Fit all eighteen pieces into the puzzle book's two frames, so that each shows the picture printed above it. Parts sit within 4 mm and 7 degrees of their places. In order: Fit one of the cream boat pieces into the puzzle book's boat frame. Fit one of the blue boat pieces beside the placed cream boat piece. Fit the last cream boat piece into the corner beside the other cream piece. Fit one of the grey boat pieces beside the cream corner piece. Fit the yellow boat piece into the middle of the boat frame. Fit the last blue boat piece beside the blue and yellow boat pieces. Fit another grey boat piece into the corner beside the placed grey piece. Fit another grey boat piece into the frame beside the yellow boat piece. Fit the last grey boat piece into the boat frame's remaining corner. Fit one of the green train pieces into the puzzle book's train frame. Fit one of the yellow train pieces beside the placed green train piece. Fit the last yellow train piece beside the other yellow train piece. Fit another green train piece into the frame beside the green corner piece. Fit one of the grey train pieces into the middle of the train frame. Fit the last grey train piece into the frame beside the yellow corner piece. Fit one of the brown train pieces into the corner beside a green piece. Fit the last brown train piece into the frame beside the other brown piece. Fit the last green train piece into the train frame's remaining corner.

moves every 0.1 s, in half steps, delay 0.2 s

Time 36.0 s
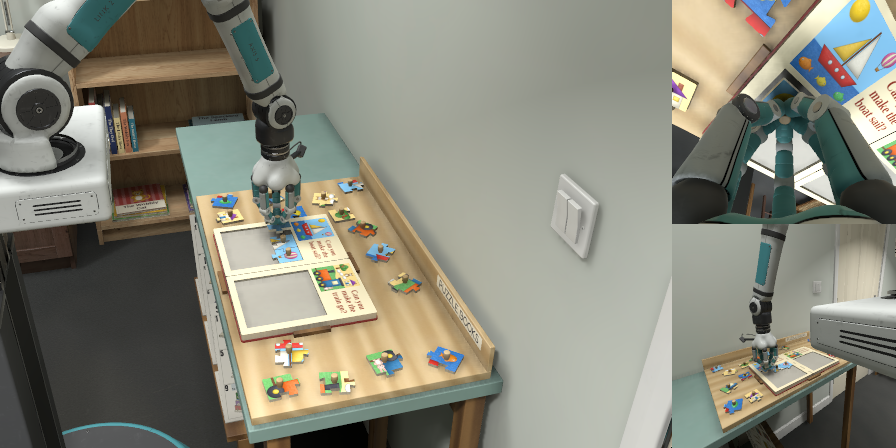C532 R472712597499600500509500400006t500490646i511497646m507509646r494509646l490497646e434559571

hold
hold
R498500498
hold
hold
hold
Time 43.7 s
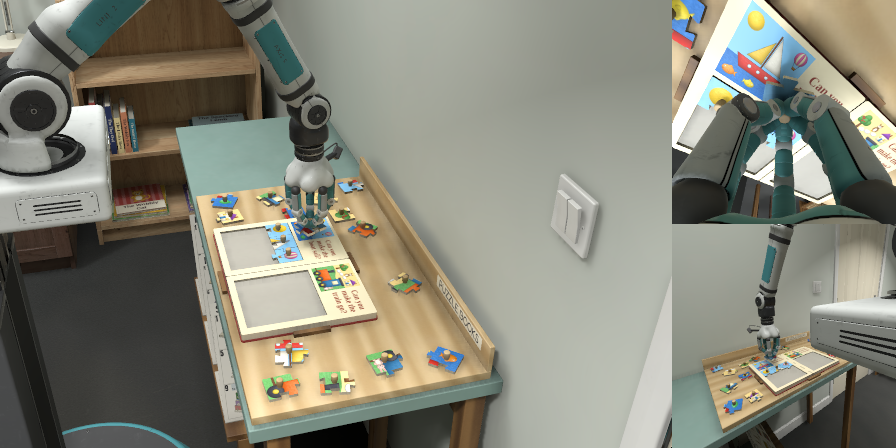C532 R484707590500600500493500400005t500489646i511496646m507509646r494508647l490497646e435556565

R415502514500532502500
R441508510500522502500
R464512504502512500500
R482518499
R494518499500502502500
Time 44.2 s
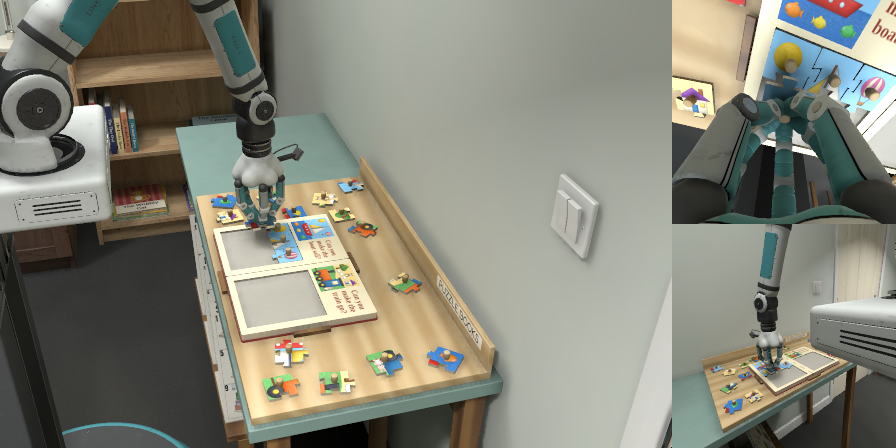C532 R461708594500600500465500406005t500489646i511496646m506509646r494508647l490497646e428552569

R500514498
R500510498
R500504498
R498500498
hold
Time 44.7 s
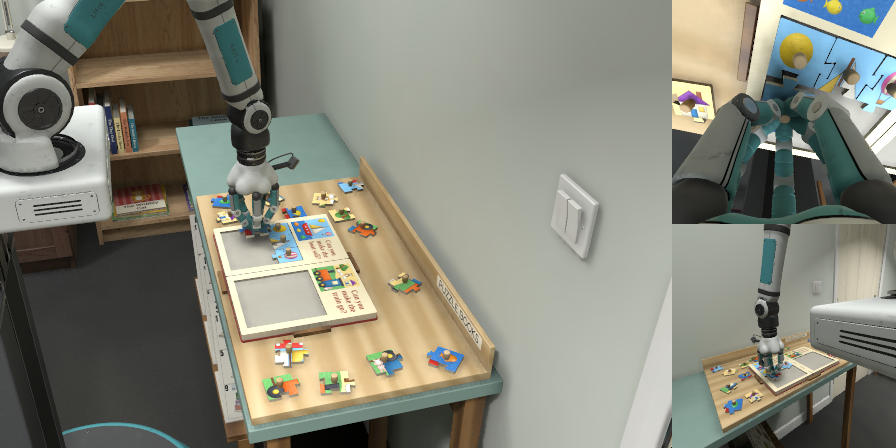C532 R460712594499600500463500407005t500489646i511496646m507509646r494508647l490497646e430555571

hold
hold
R500500498500502500500
R500504500500506498500i476510481r515479482
R500506500
R500508498
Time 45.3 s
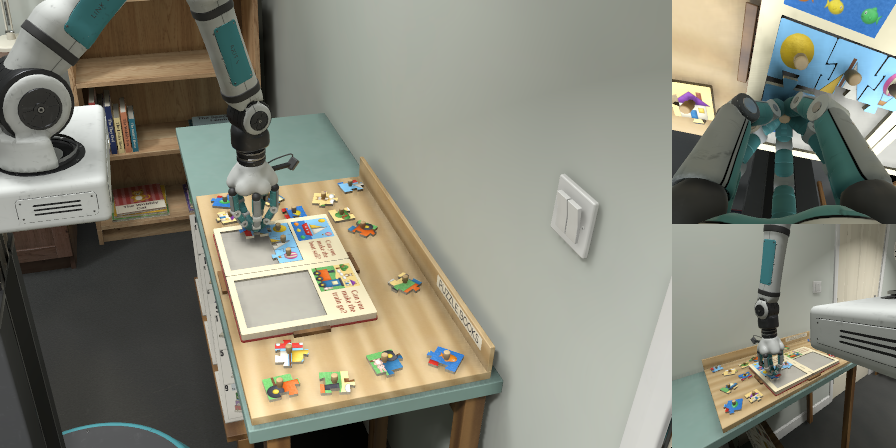C532 R460713594500600500462500407005t500489646i511496646m506509646r494508647l490497646e430556571

R499510496
R499508496
hold
R498500498
hold
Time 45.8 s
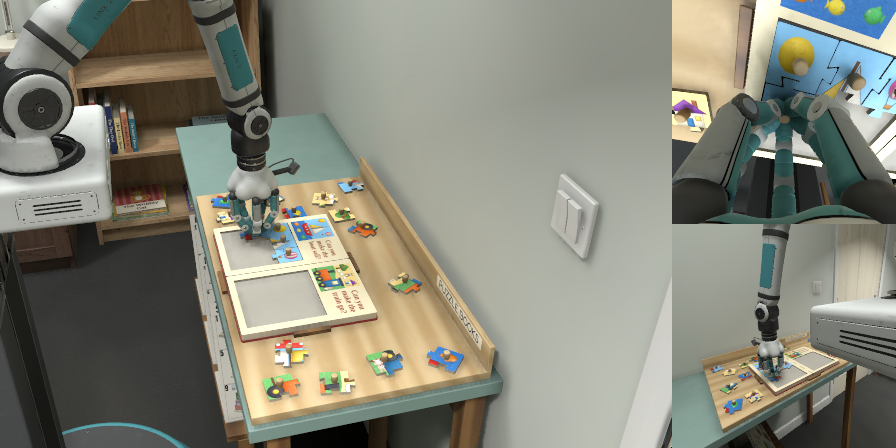C532 R460715594500600500461500408005t500489646i511496646m506509646r494508647l490497646e431557572

hold
Rt500514492i480508486m490483487r512483487l518506488
R500500500t500509495i486506491m493488492r509488492l512504492
R500498500t500503499i495502498m498496498r503496498l504501498
Rt500500499i500500499m499500500r500499500l501500500
R498498498t500500499i500500499m500500499r500500499l500500499
Rt500500499i500500499m500500499r500500499l500500499
Rt500499499i500500499m500500499r500500499l500500499
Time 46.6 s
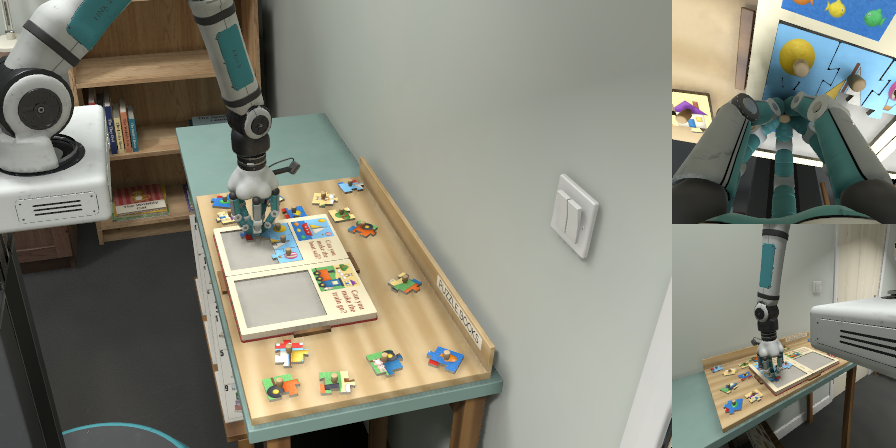C532 R460715595500600500461500408009t500488647i512496647m507511647r493510648l489497647e431557572

R499498496t500497500i502499500m501502500r499502500l498499500
Rt500494500i506498500m504505500r496506499l494498500
Rl494498500
Ri503499500m502503500r497504499
R498496498r499501500
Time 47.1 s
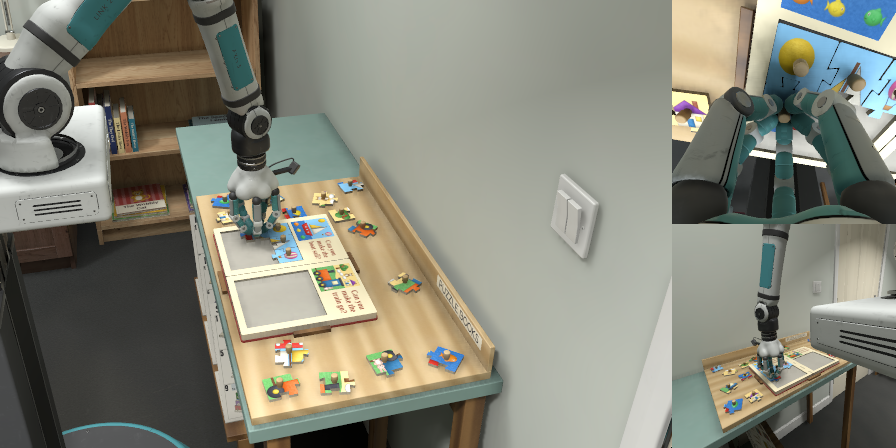C532 R460715595500600500461500408019t500482646i517494646m510515646r490514646l484495646e431557572

R498482498
R500468498
R499460496
R500460490500502502500
R506474473500506502500
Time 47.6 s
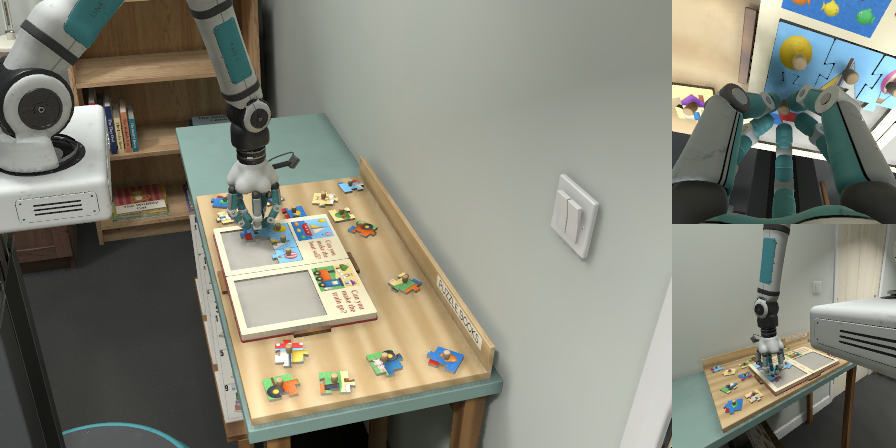C532 R460709594501600500461500408022t500481646i518494646m511516646r489515646l482494646e428553570

R510490452500510500500
R516498426500514500500
R521498405500518500500
R525498391500520500500
R526500386500520498500
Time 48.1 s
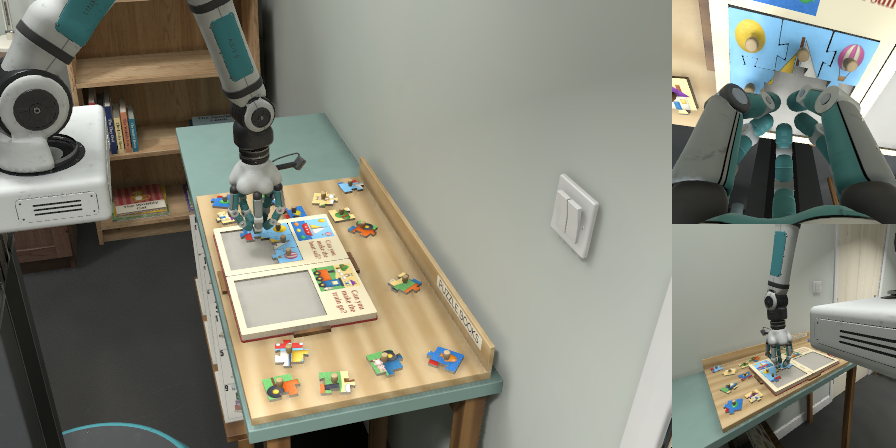C532 R464706579500600500451500413022t500481646i518494646m511516646r489515646l482494646e430549560

R528500386500522498500
R526498386498522500500
R526498386498522500500
R526498386500522500500
R526498384500522500500
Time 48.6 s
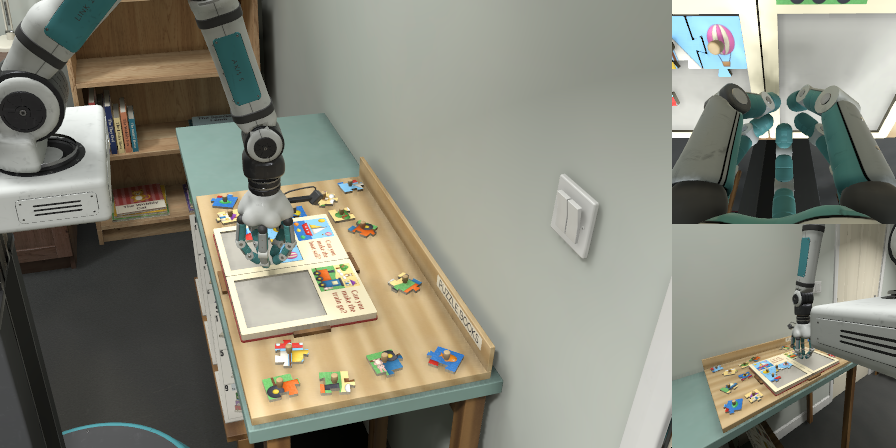C532 R472706548500600501434500425022t500481646i518494646m511516646r489515646l482494646e435549541

R528500384498522498500
R528500386498520498500
R526498388498520500500
R524498399498520500500
R520498414498516500500
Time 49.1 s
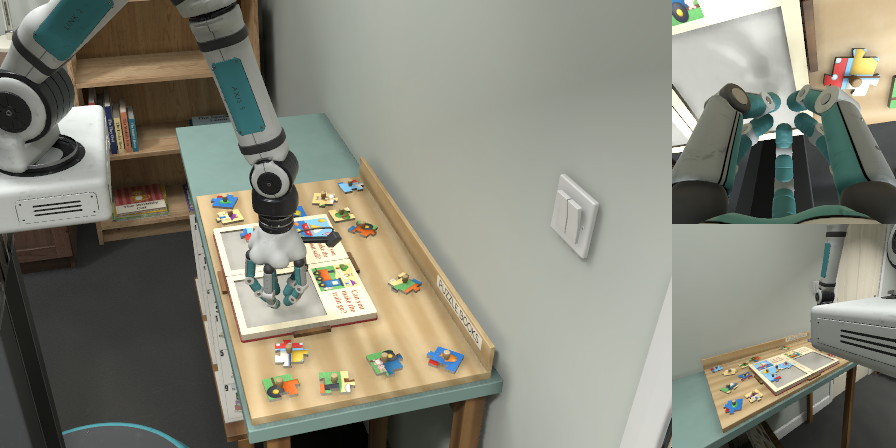C532 R479706516500600501420501440022t500481646i518494646m511516646r489515646l482494646e437551522

R514500439498512500500
R508500464498508498500
R503498483
hold
hold
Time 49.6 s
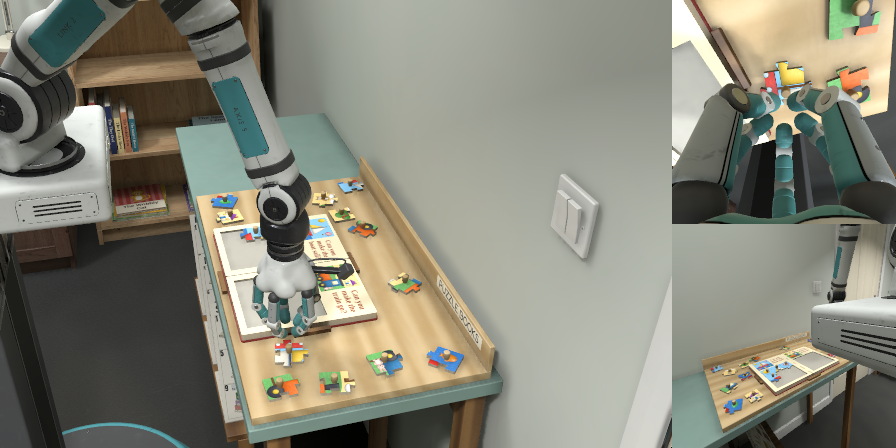C532 R483706501500600500414500448022t500481646i518494646m511516646r489515646l482494646e438553514

hold
hold
hold
R498498502
hold
hold
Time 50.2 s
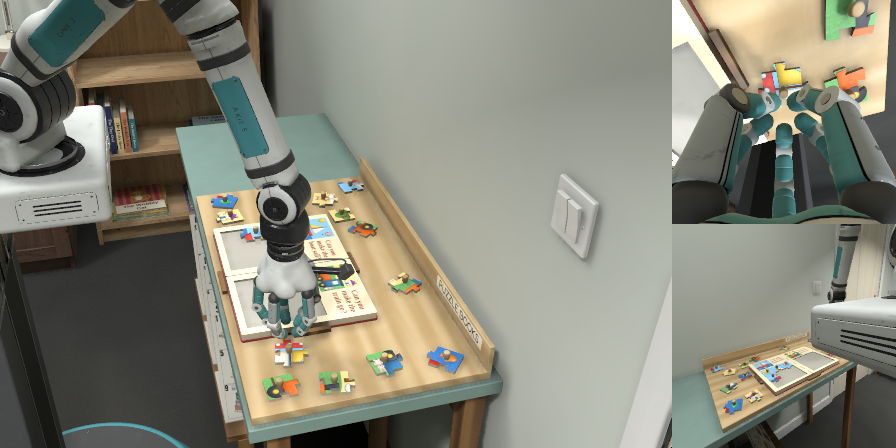C532 R483706501500600500414500448022t500481646i518494646m511516646r489515646l482494646e438553515

hold
R498512500
R498526500
R500538500
R500540498
R498534498
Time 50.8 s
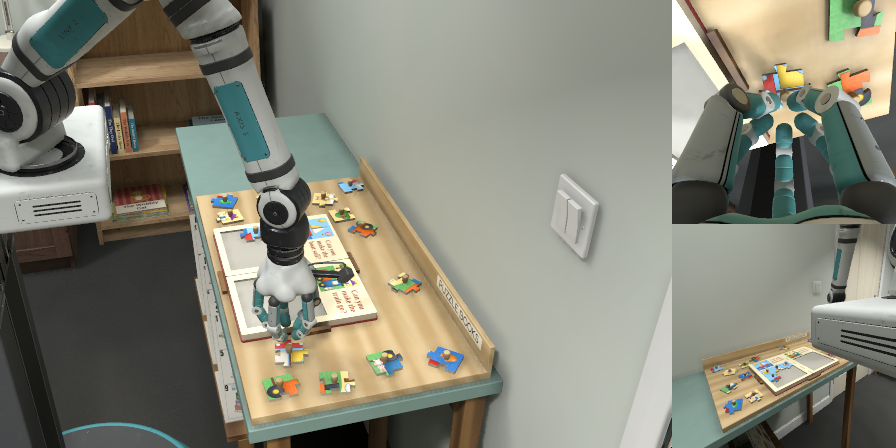C532 R483710502500600500414500448022t500481646i518494646m511516646r489515646l482494646e441557514

R498522500t500501500i499501500m500499500l501500500
R498512500t500504500i496502500m498496500r502497500l504501500
R498506500
Rt500504500i495501500m497496500r502496500l504501500
Rt500504500i495501500m497496500r503496500l504501500
